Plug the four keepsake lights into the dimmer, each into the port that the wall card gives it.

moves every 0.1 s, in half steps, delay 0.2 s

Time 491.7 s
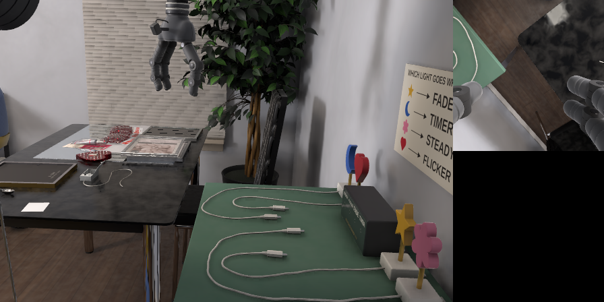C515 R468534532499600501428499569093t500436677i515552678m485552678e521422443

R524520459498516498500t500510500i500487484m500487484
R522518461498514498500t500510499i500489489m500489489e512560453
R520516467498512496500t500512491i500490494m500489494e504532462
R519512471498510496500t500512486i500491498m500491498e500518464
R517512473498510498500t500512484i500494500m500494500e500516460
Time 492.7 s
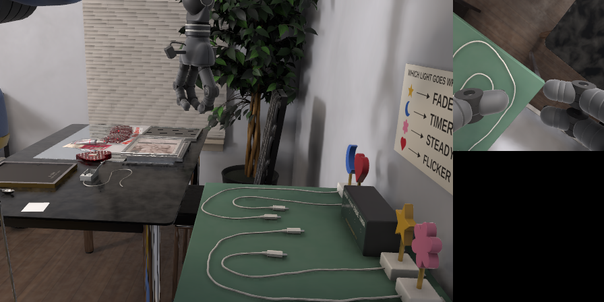C515 R483546512500600500449500586032t500469659i515524660m485523660e527446416

R528518464500516498500t500504499i500499499m500499499e462422460
R538522454500520498500t500501500i500499500m500499500e459430450
R553530439502524500500t500501499i500498499m500498499e455448438
R564534431502528500500t500500501i500500501m500500501
R566534430500528500500t500501500m500501500
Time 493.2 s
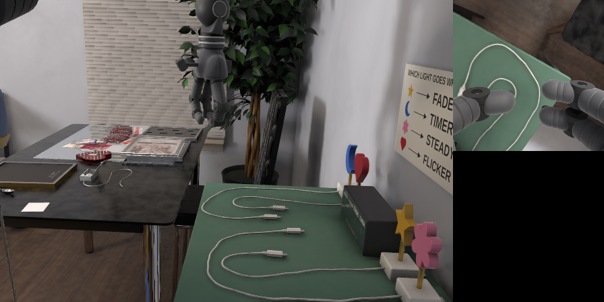C515 R493553501500600499463501593025t500475658i515522660m485522660e518430405

R567534434500528500500
R565534435500528498500t500501500
R565534433500526498500
R565532435500522498500
R561530439500514498500
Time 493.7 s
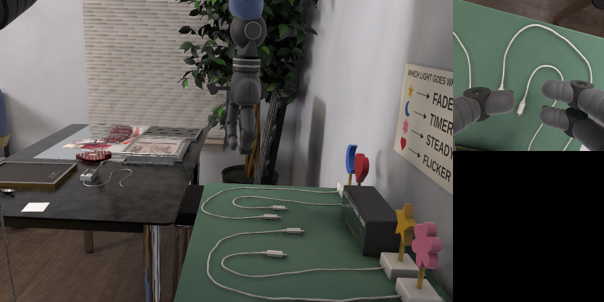C515 R512564482499600500489500599025t500476659i515523661m485523660e508421391

R551526447
R538518460
R525510475
R513504485
R504500494
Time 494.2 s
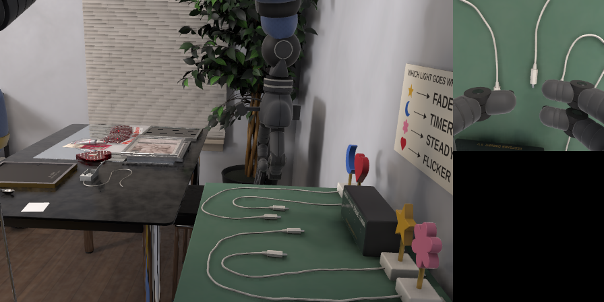C515 R526572468499600500498500600024t500476659i515523661m485523660e504418385

hold
hold
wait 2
R496496500
R494494502
hold
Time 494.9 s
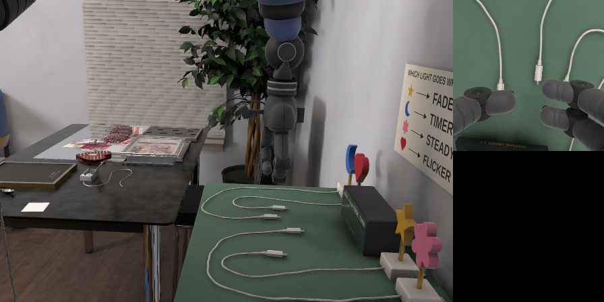C515 R528572467500600500498500600024t500476659i515523661m485523660e504418385

hold
R496500500
R490512503
R484528507
R477548513
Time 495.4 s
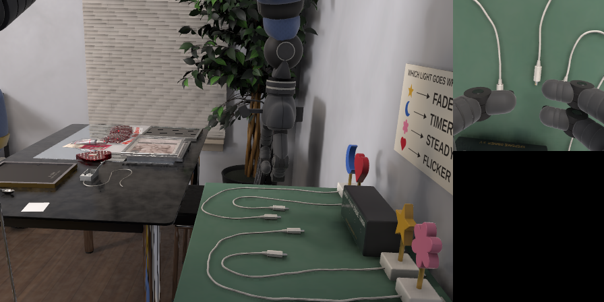C515 R527572467500600500498500600024t500476659i515523661m485523660e504418385

R473562517
R477562515502500500500
R480554509
R486538503
R494520500
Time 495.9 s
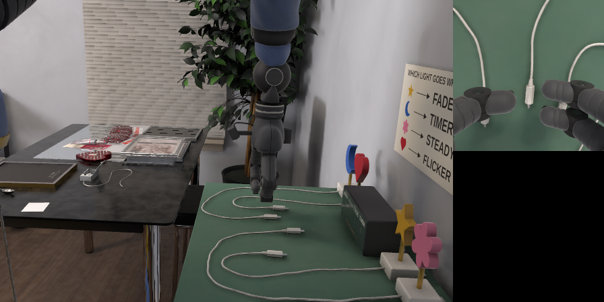C515 R522586471500600500498500600024t500476659i515523661m485523660e511428390

hold
R498500498
hold
hold
hold
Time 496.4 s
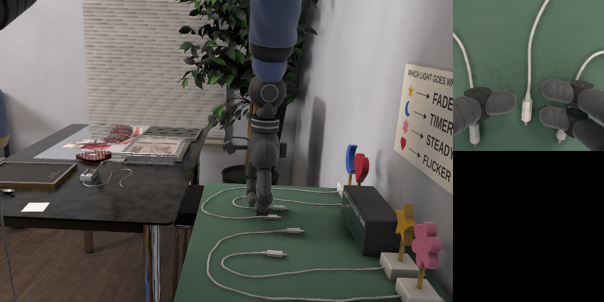C515 R521593471500600500498500600024t500476659i515523661m485523660e514432392

hold
R500498498t500501500i500498499m500499500
R502502498t500504498i500496498m500497499
R504506498500502498500t500502499i500498499m500499500
R504506498t500504498i500496499m500497499
R504506500t500499501i500501501m500500501
R504506500
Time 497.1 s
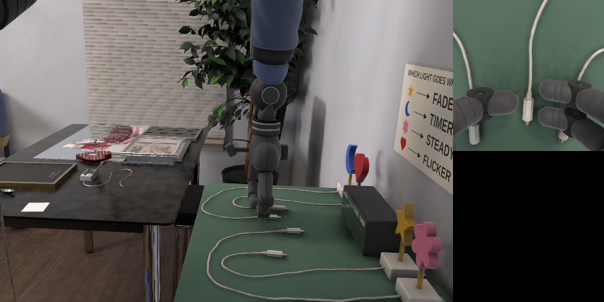C515 R522594471500600500499500600020t500478657i515520659m485521659e514432392

R502506500
R502506500500500500500
R502506500
R504506500
R504506500
